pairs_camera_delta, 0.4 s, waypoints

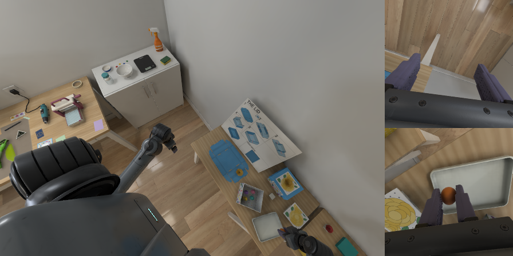R 498 569 701, 0 40 92, -97 22 -9, 26. L -140 103 780, 0 40 92, -71 -65 28, 94. Base. Camera 936, 0 -40 -92

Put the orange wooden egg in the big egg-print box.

R: position x=-45 y=-54 z=-22 rotation rx=-0.3 ry=+4.5 rz=+10.7 grip=-10 | L: position x=+0 y=+0 z=+0 | base forward=+0 left=+0 turn_left=+0.0
